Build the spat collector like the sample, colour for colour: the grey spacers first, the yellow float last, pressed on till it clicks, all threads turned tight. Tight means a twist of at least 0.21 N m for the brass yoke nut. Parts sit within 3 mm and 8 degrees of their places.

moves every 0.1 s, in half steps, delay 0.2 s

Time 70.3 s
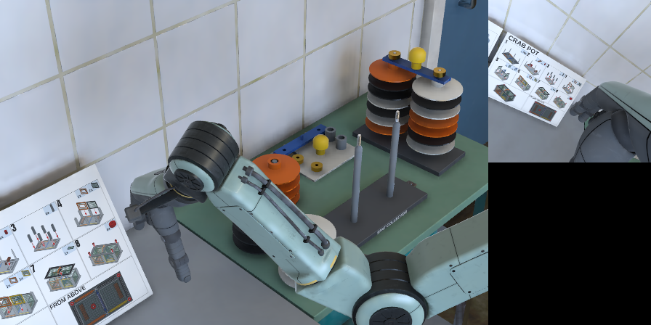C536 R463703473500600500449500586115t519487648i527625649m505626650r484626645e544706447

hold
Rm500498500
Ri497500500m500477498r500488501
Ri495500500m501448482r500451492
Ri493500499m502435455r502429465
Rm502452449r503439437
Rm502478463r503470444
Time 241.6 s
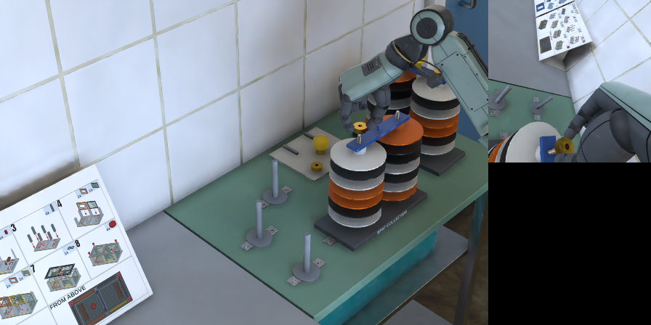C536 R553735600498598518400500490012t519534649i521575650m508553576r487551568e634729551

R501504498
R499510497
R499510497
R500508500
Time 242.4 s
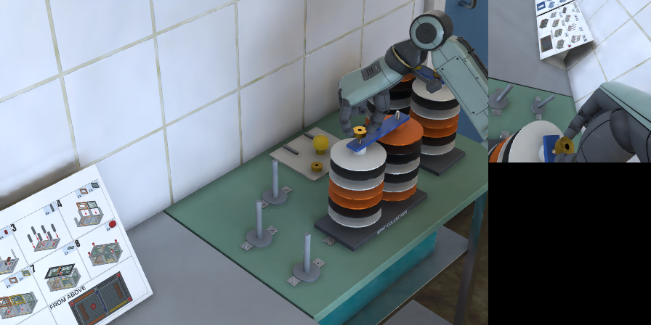C536 R553738599499598517400500490012t519534649i521575650m508553576r487551568e636729550

R500500500
hold
hold
R500506500
R500512500
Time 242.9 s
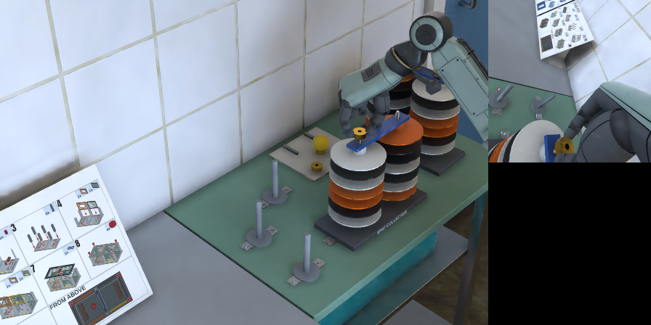C536 R553738600498598517400500490012t519534649i521575650m508553576r487551568e636729550

R500510500500514500500
R500504500500528500500
R498500499500534500500
R498500499500536500500
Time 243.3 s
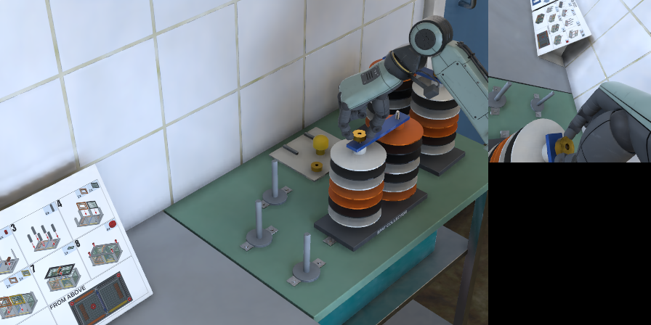C536 R553740600500598517400500501011t519534649i521575650m508553576r487551568e638729548

R497500501500536500500
R497500501500536500500t504513497m500501499r500501500
R498500499502536501500
R498500499502536501500
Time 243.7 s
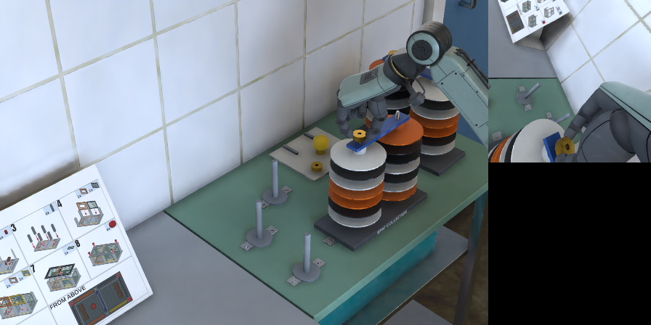C536 R552740600505599516404500529012t519534649i521575650m508554576r487551568e639729546

R497500501500536500500
R497500501500534500500
R498500499500522500500
hold
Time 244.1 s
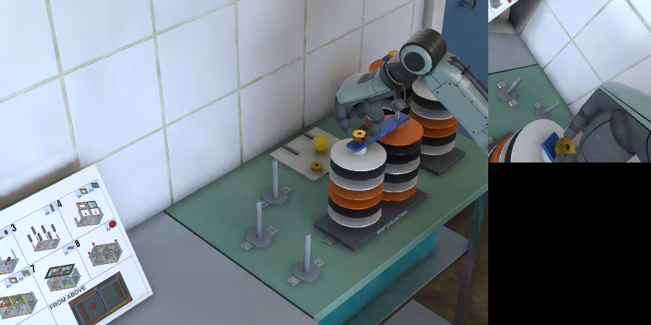C536 R552740600509599515416500554012t519534649i521575650m508554575r487552568e639729545

hold
R502502501493478503500t503510497i501491497
R502502504484458507500t501504499i500497499
R502502504481450507500t499500500i500501500
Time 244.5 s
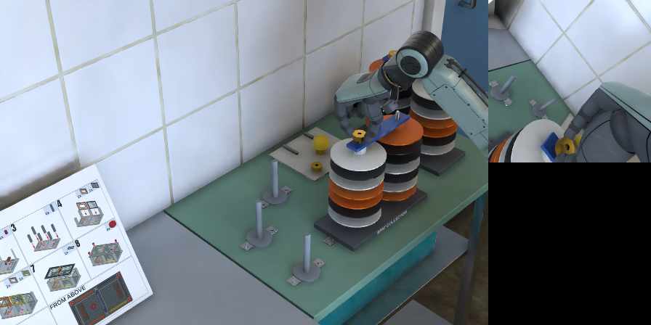C536 R552740600508599513414500551012t519534649i521575650m508554575r487552568e639729545

R501502506480448506500t499499500
R517502518485460505500t499499500
R541500537493482503500t500499500i500500499
R521500534t500497500i500501499
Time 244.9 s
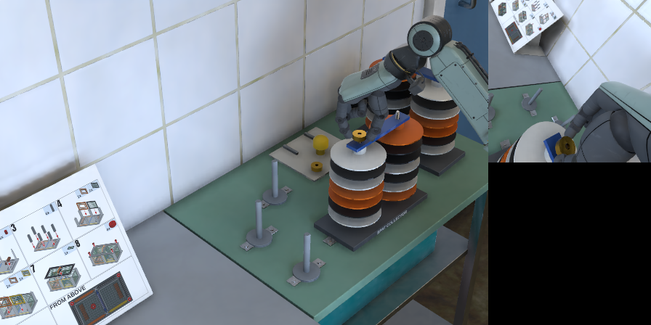C536 R554740601500600501402500517015t519532649i520579651m508554575r487552568e636729550

R470500514t500498500i500498499
R444500477t500499500i500502500m500499503r500499502
R448500432t500501500m500498508r500498506
R488500429m500498509r500499506
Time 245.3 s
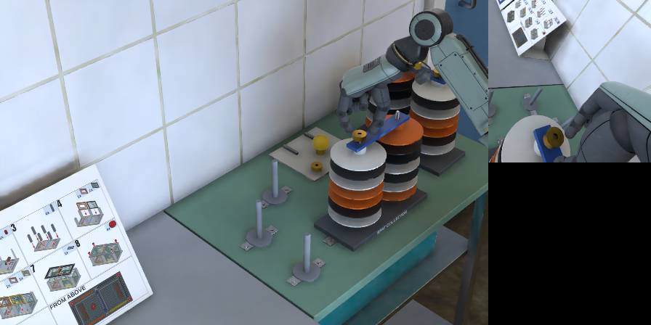C536 R551740604500600500401500516019t518529649i520580650m508554576r487551568e633728553

R537500459t510514499m500498505r500499506
R558500517t505511499m500500503r500499504
R550500571t501503500m500500503r500499504
R510502575t499500500m500501504r500499503
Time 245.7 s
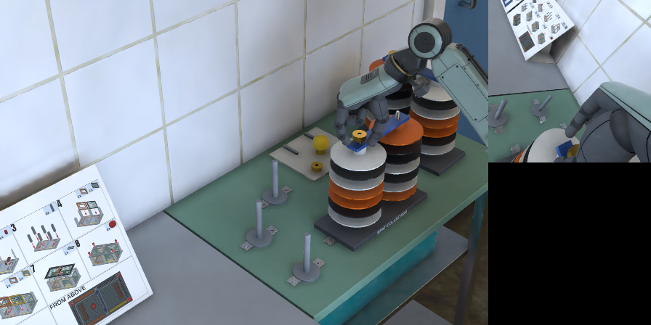C536 R555740596500600501401500516016t520532648i521582650m508551584r487550575e639729547

R465504542i500488499
R443500481m500501502
R449496426t500499500i500499500m500500502r500500501
R491498424
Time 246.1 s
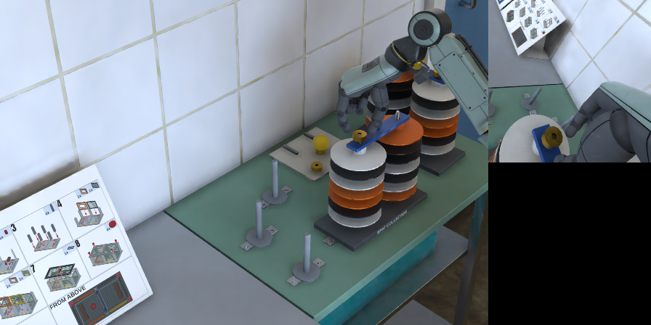C536 R550741605500600500401500516016t517531648i520580650m508552588r487549578e633728553

R536498457t513512500r500500501
R553500516t507511499
R548502570t501503500
R511502573t499500500
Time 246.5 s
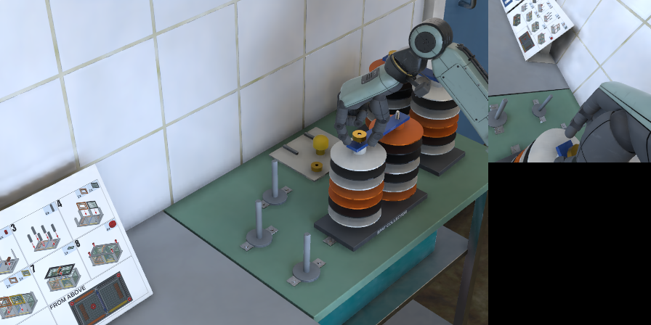C536 R555740596500600501401500516016t521532648i521581650m508552589r487549579e639729547

R466502540i500489498
R445500482
R451498427i500499500
R490498425
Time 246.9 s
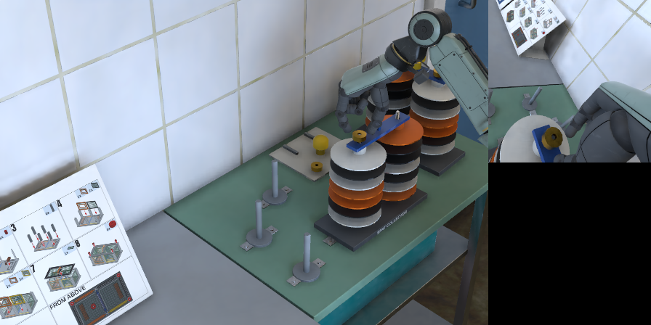C536 R550740604500600500401500516016t518531649i521580650m508552589r487549579e633728553

R535500458t511512500
R553502516t505510499
R548500570t501502500
R511500573
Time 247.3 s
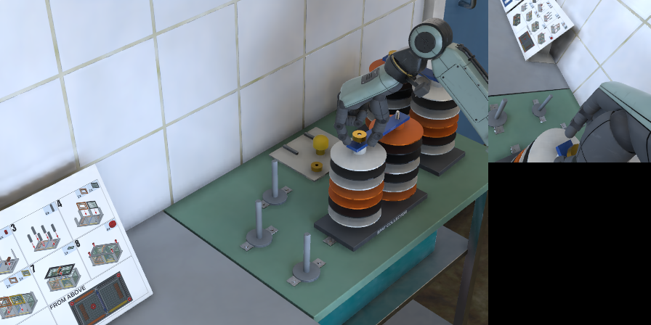C536 R555740596500600501401500516016t520532649i521581650m508552589r487549579e639729547

R466502540i500489498
R443500481t499499500i500496499
R449498426
R490498425i500501501
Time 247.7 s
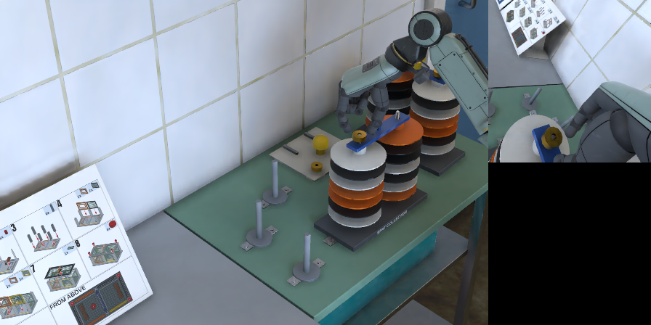C536 R550740604500600500401500516016t518530649i521580650m508552589r487549579e633728553

R535500458t512513500
R553502516t506510499
R548502570t501502500
R511500573
